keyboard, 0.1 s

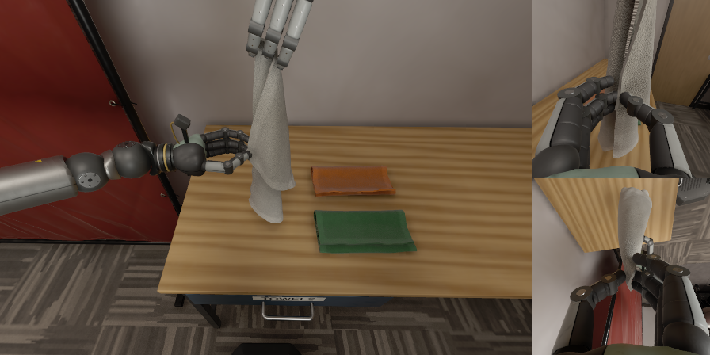R 9 136 388, -27 94 21, -20 16 -97, 0, tips 0 -2 140, 23 25 147, 0 16 143, -23 21 147. L -47 356 382, 99 5 14, 14 -1 -99, 0, tips 0 6 142, 23 -19 147, 0 -10 146, -23 -16 147. Base. Head 0 49. Camera 1443, 0 75 66, 100 0 0

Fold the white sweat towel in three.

R> d1 f1 w2 k1 e3 j1 L> a4 r2 w2 j1
